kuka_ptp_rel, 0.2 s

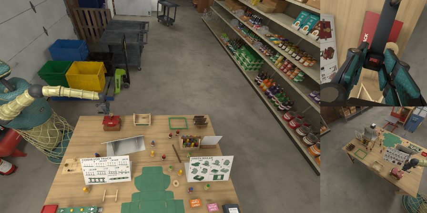R joints 129 -15 20 61 -8 -67 13, 887 128 309, -1 -1 -100, -24 97 -1, 30. Torso joints 704. Base. Camera 1578 -710 1518, -9 66 -75, 98 20 6

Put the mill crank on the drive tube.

PTP_REL {A1 -2.11, A2 0.43, A3 2.50, A4 -0.81, A5 -3.44, A6 0.61, A7 3.18}
GRIP(16.6)
